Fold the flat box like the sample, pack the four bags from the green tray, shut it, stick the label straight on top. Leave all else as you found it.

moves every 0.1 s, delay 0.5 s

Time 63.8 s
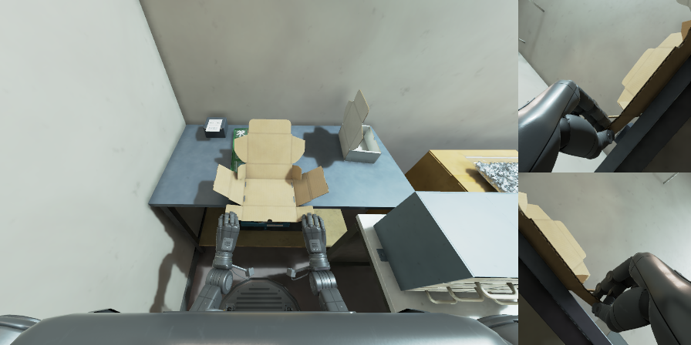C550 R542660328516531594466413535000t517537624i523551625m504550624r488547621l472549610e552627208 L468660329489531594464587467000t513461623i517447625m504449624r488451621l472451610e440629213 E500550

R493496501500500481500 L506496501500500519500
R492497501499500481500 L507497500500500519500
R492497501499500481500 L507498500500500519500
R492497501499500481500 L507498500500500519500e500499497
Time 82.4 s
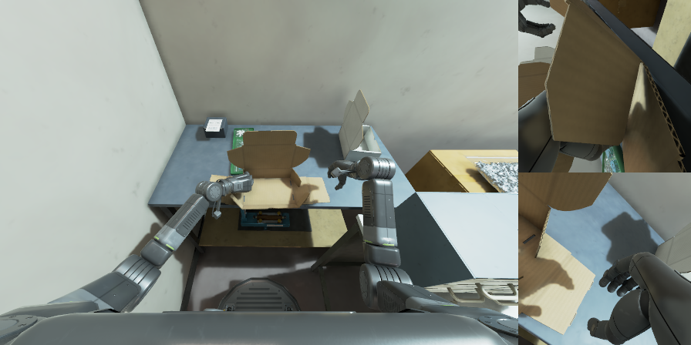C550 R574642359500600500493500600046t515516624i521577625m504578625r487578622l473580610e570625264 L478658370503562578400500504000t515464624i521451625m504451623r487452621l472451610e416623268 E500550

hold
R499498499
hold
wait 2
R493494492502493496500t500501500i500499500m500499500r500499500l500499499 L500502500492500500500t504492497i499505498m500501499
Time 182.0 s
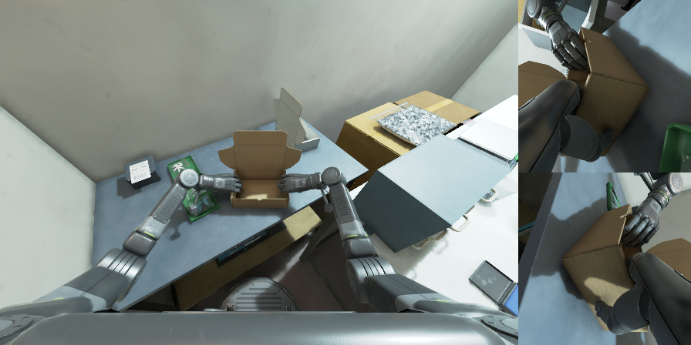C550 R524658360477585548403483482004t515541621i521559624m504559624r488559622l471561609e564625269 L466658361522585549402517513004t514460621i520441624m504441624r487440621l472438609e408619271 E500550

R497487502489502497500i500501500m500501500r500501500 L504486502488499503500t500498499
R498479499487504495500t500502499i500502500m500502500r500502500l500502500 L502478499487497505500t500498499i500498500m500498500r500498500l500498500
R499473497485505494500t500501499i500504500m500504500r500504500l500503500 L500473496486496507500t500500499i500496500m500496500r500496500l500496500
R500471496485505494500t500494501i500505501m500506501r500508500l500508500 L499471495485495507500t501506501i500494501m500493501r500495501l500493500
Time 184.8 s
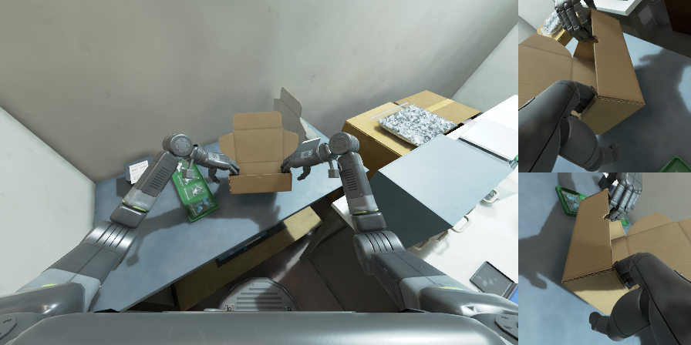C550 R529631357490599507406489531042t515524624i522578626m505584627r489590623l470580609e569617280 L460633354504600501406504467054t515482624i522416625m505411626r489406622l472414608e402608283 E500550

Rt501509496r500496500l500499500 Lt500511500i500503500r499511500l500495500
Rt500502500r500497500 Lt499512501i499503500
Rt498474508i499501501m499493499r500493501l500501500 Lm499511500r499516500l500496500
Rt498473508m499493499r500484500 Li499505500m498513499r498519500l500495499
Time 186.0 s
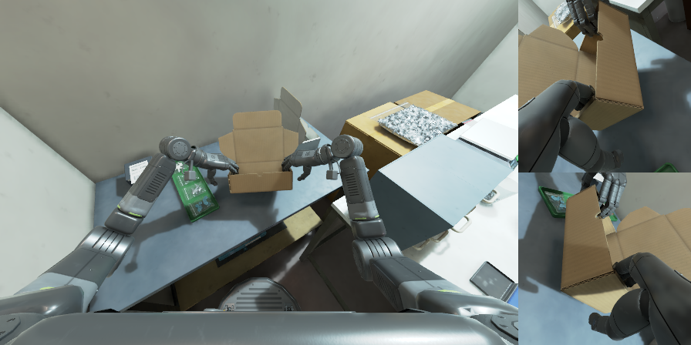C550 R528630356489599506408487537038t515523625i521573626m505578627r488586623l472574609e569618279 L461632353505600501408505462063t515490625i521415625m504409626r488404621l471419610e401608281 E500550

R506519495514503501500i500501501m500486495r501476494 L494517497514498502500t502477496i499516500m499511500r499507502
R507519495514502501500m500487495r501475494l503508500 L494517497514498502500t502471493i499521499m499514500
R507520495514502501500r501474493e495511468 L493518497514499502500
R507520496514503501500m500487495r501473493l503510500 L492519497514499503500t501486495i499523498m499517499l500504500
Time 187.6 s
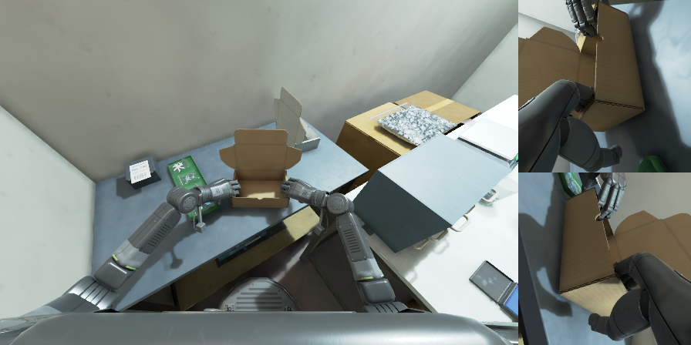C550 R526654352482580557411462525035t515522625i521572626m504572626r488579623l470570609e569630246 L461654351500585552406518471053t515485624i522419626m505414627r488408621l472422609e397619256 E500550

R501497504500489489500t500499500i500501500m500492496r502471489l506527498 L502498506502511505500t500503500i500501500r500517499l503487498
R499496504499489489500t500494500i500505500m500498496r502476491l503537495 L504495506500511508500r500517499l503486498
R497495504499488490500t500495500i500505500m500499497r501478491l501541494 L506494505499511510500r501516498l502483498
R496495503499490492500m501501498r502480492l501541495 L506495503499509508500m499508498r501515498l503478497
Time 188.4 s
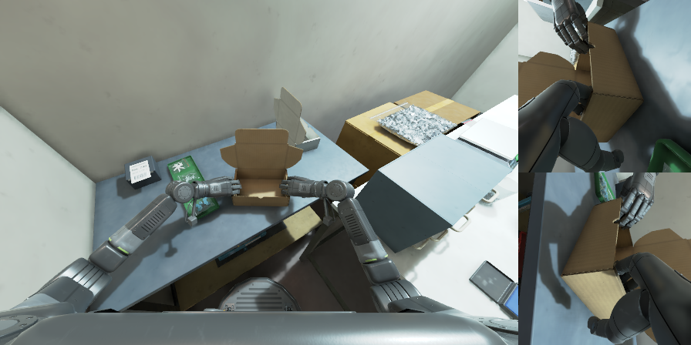C550 R528652355489582556401487501045t515516624i521578625m503574623r487574622l471562609e577625258 L462653355510582556401513499057t515490624i521418625m504417625r487416622l472433611e392612266 E500550

Rm500501501r501484494l498544490 Lm500504499l501463492
R493499498l498544491 L507498498r501510498l499457488
R490495498r500485495l498543491 L511495498m500504500r501510498l499458489
R487492499499497499500i500499500r500484495 L514491499498503501500t500497500i500501500m500503500r501505499l501470494
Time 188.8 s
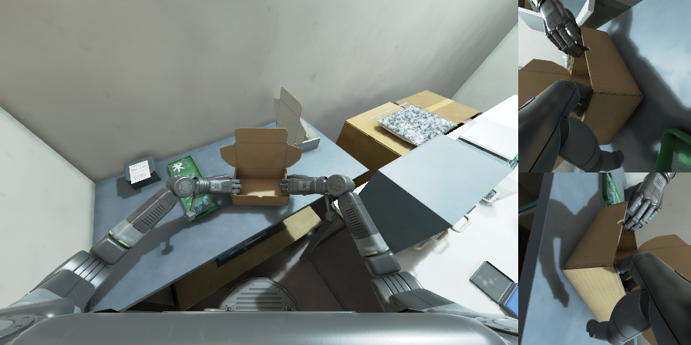C550 R528652355490583555401490498050t515514624i521580625m504578624r488576621l472563610e577625259 L462652356509583556401510502058t515490624i521417625m504418625r487418622l472434611e392612267 E500550

R489489503495497498500m500500501r500499500l500516495 L513488502494504502500t500493500i500505500m500505500r500502500l502488497
R495487506491498498500t500503500m500501501r499512505l503497502 L507487506490503503500t501488499i500507500m500505499r499502500l503501499
R496487508487499498500t500502500i500499500m500500501r499515505l502483506 L507487509488503503500t501480497i500511499m500505499r500502500
R497488508486499497500t500503500i500497500m500497500r500508502l501501499 L507488510486503503500t500499500i500502500m500502500r500504500l500505501
R498487508485500498500t500504500i500498500m500498500l501501500 L504487510485502502500t500502501i500500501r500507500l501504500
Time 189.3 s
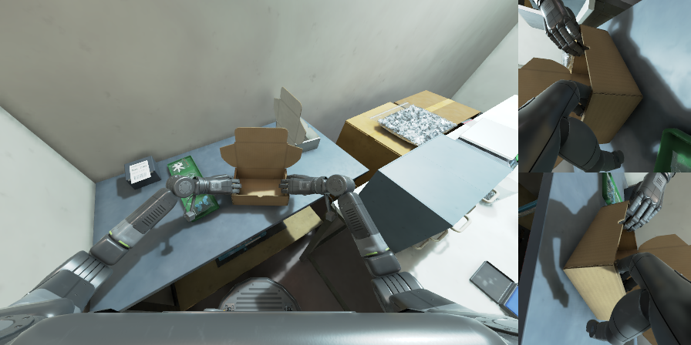C550 R526651355489583555401489497051t515514624i521580625m504579625r488565617l470597606e577625260 L464651355510583555401511502060t515490624i521416625m504414625r488410621l470423611e393612268 E500550

R500488508485500498500t500510499i500495499m500497499r500497500l501500501 L502486509484501502500i500501501m500502501r500502500l501505500
R502488508484500498500t501520496i500490498m500495498l501490504 L500487508484501502500m500504500r500505500l500505500
R503487508483500498500t501520496i500489499m500494499r500495500l500485503 L498487508484500502500t500497500i500506500m500505500r500505500l500506500
R503487507483500498500t502524493i499487498m500491499r500496500l500484502 L497487508483500502500m500505500l500505500
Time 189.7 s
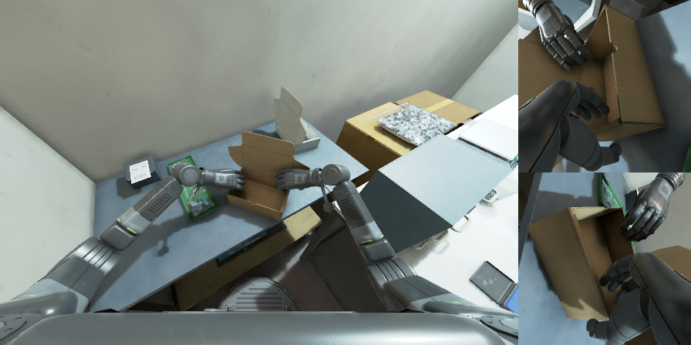C550 R524647357491590542400492497049t515515624i521579625m504579626r487576621l472593607e575620272 L467647358509590542400508505036t516474623i521426625m504422624r488417621l472417609e398608279 E500550

R503488506485500499500t502518494i499488498m500491499l500484500 L497488507485500502500m500504500r500505500
R502492503491501499500t499484504i500505501m500501501l500499500 L498492503491500502500t500495499i500504499m500501500
Ri501509503m500503502l500495500 Lt499499500i500500499m500502500r500502500
R500499498500500500500 Lt500497500i500502500m500501500r500501500
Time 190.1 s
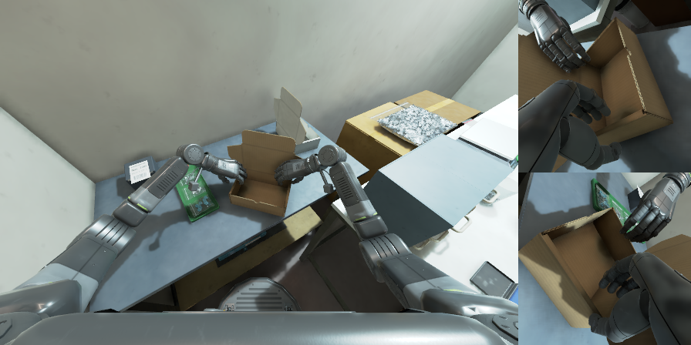C550 R524642360494598521400495498027t516530622i521570624m504574624r487574621l473591608e573613284 L468642361507598520400506505039t515480624i521427626m504425625r488423621l472423609e404602290 E500550

Lt500502500i500498500
Lt500501500
hold
R501499500
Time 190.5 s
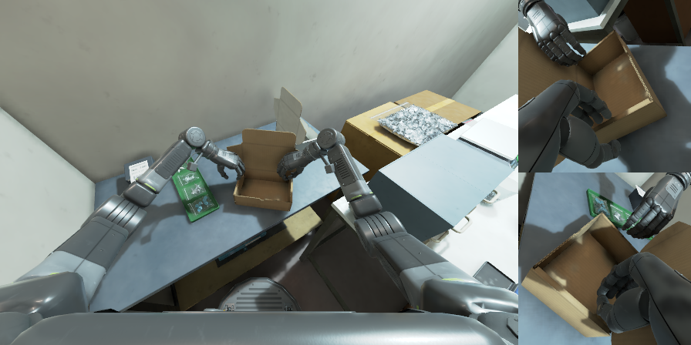C550 R525639361496600503400496499014t516537621i520564624m504568624r488571621l473578609e570608291 L466639362504600503400504504030t516475624i521432625m504429625r488429621l473427609e408597296 E500550

R501498500
R501498499
hold
hold
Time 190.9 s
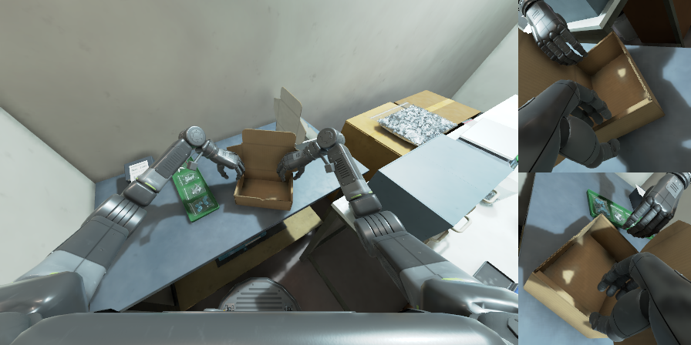C550 R525639361496600503400496499031t515524624i521570626m504570626r488571621l473573609e571608291 L466639362504600503400504504031t515476624i521430625m504430625r488429621l473427609e408598296 E500550

hold
R515501487500508500500i500499499m500499499r500499500l500499500e510512483 L502502502500505500500t500499500i500501500m500501500r500501500l500501500
R528505477500514499500t500501501i500499500m500499500e520520467 L504505504500509500500t500497500
R524514480500511499500t500501500l500499500 L505512503500508500500t500499500
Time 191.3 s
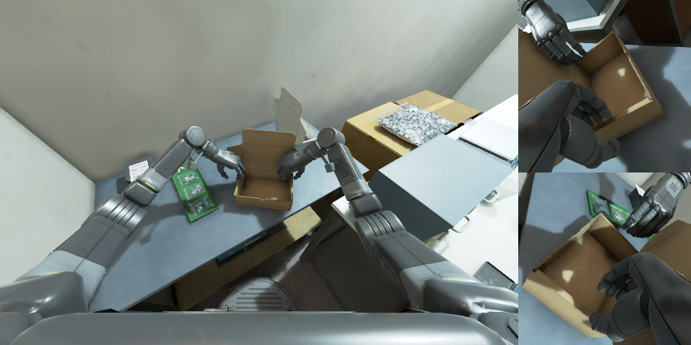C550 R526639361496600503400496499031t515524624i521570626m504570626r488571621l473573609e571608291 L466639362504600503400504504031t515476624i521430625m504430625r488429621l473427609e408598296 E500550

R510519491t500501500 L503518500t500497500
R501514498 L500515499t500501500
R500512499 Li500500501
Lm500498503
R501509500499500498500 L497507500m500498503
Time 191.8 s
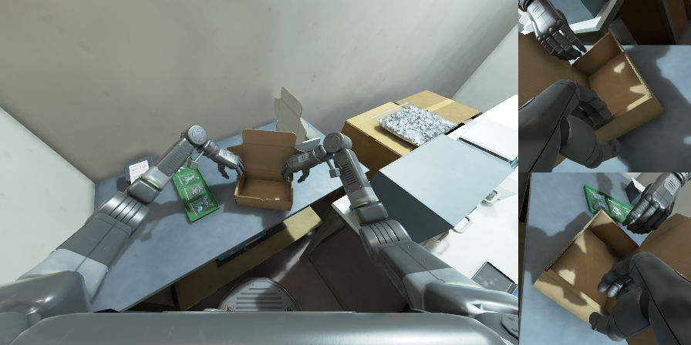C550 R533641356497600504401497511030t515524625i521569625m504569625r488570621l473572609e576614281 L467641364504600502401504512029t515474624i521431625m504431625r488430621l472428609e412596299 E500550

R502497499499501498500i500502501 L497495500499499502500
R502484499499502498500i500503501 L496484499499497502500t500503500i500497500m500494503r500498500l500498500
R502477498500507500500 L493479497499492502500
R503478496501512501500t500499500m500501500r500501500l500501500 L489481493500487501500m500498500
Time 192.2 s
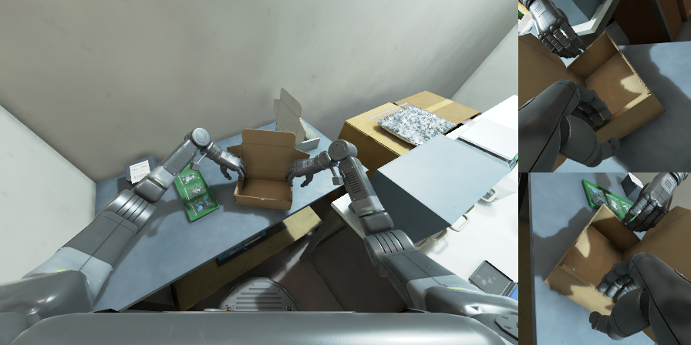C550 R533643356495600505401495513029t515525624i521567625m504569626r488570621l473572609e576614283 L468643365506600503401505514028t515475624i521431625m504432623r488430621l472428609e413597300 E500550

R505484493502516502500 L487488490499483501500t500503500i500497500m500499499r500497500l500497500
R506486494502518503500 L487491491499481501500
R506488495501519503500 L486493492499481501500t500504500i500496500m500497499r500496500l500496500
R506489496501519503500t500499500m500501500r500501500 L486494493499481501500i500498500r500498500l500498500
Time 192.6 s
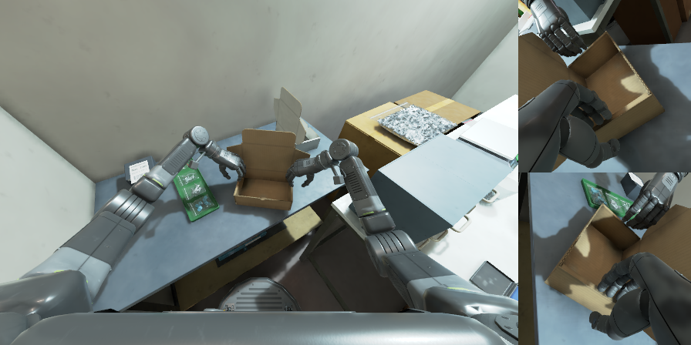C550 R534639355496600504401496516030t515525624i521570626m504569626r488570621l473572609e577614281 L467639364504600502401504511032t515476624i521430626m504429626r488429621l472427609e410596298 E500550

R506489495501519503500 L487495493498481501500t500504501i500496500m500496500r500496500l500496500
R506488495502518503500t500499500i500501500l500501500e496510484 L488495493498481501500t500502500i500498500m500498500r500498500l500498500
R505488494502518503500 L489498492499481500500t500502500i500498500m500498500r500497500l500497500
R505488495502519503500t500499500m500501500r500501500l500501500 L490502493500481500500t500502500i500499500m500498500
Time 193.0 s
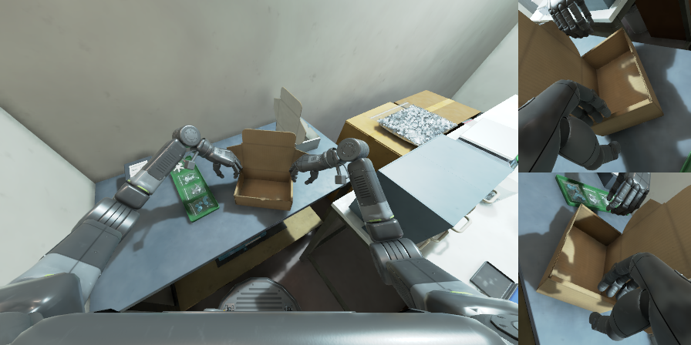C550 R536633354494600507408492538031t515524624i521570626m504570626r488571621l473573609e579617275 L462635361502600502401502486038t515479624i521426626m504427626r488426621l472424609e401599292 E500550

R506489495501519503500l500501500 L491504493500481500500
R506489495501518503500t500499500i500501499l500501500 L492504494500481500500i500499500
R506489495501518503500t500499500 L493504494500481500500
R506489495501518503500t500499500m500501500r500501500l500501500 L492504494500481500500i500499500r500499500l500499500
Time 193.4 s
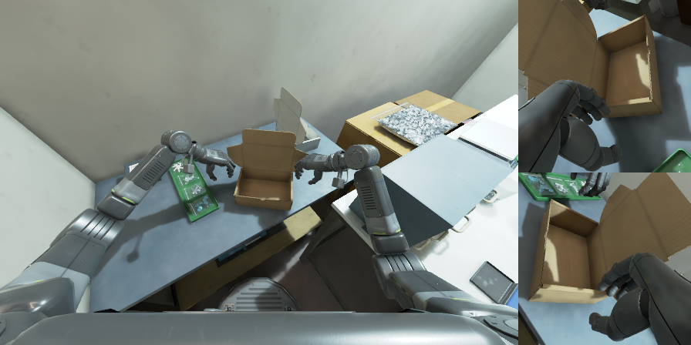C550 R538628352492599511422487561033t515523624i521571626m504571626r488571621l473573609e578621268 L456633358500600500409500460045t515483624i521423626m504423625r488423621l472421609e394600285 E500550

R506489494501519503500t500499500i500501500 L492503494500481500500
R506488494502519503500t500499500r500501500l500501500 L492503494500481500500t500501500i500499500m500499500
R506488495502518502500t500499500 L492504493500481501500
R506488495501518502500t500499500i500501500m500501499r500501500l500501500 L492504493500480501500
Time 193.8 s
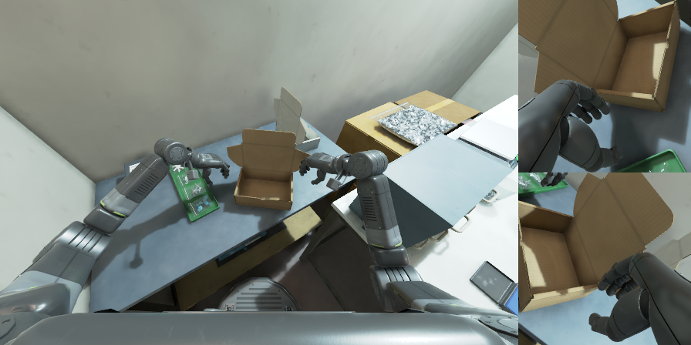C550 R541624351491598515442483580034t515522624i521571625m504572626r487572621l473574609e576624263 L452635356501600500423500436048t515485625i521422626m504421625r488421621l472419609e390602278 E500550

R506489495501518503500 L492504494500480500500
R505489495501519503500t500499500i500501500m500501500r500501500l500501500e489503497 L493504494500481500500i500499500m500499500r500499500l500499500
R505489495501519503500e498500499 L493504494500481500500
R505489495501517503500e504499501 L493504494500481500500t500501500
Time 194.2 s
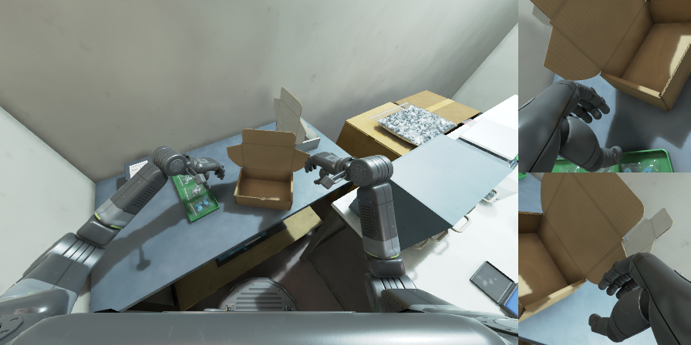C550 R543619349491598520466479592036t515521624i521572625m504573626r487573622l473575609e571626260 L449637354501600500444500417049t515485625i521421626m504421625r488420621l472418609e389605273 E500550

R504493497501511502500e504499502 L492505494500481500500
L492504494500481501500r500499500
L492504494500481501500
L493504494500481500500i500499500m500499500l500499500
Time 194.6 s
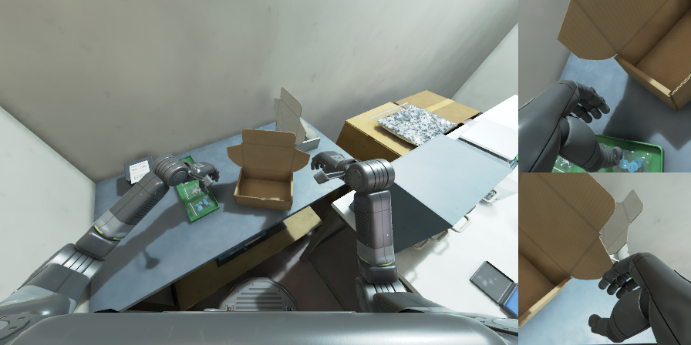C550 R546615347493597523493476597038t515520624i521573625m504574625r487574622l473576609e568628259 L446639352501600500469500405051t515486625i521420626m504420625r488420621l472418609e390609268 E500550

L493504494500481500500
L492504494500481501500t500501500
L492504494500481501500
L492504495500481500500i500499500r500499500l501499500
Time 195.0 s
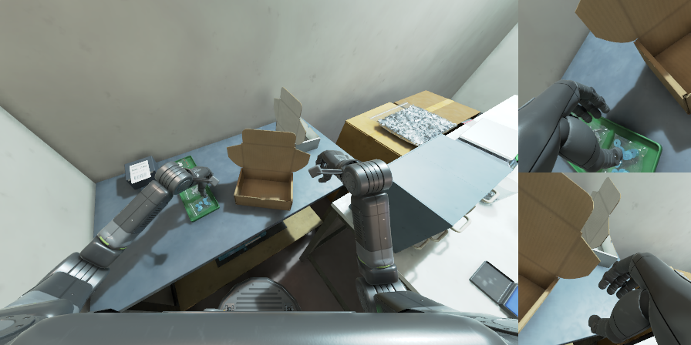C550 R547613346494597525507475597038t515520624i521573625m504574625r487574622l473576609e568627259 L442641349500600500496500400052t515486625i521420626m504420625r487419621l472418609e393613265 E500550

L493504494499481500500
L492504494499481500500t501501500m500499500
L492504495500481500500e510505501
L493504495500483501500t500501500
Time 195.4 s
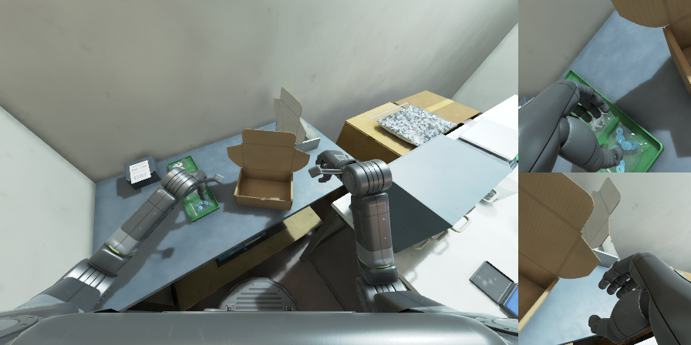C550 R547613346494597525506475597038t515520624i521573625m504574625r487574622l473576609e568627259 L439643347500600501524501403053t515487625i521419626m504419625r487419621l472417609e397617263 E500550

L496502496500489501500
hold
hold
L500499500
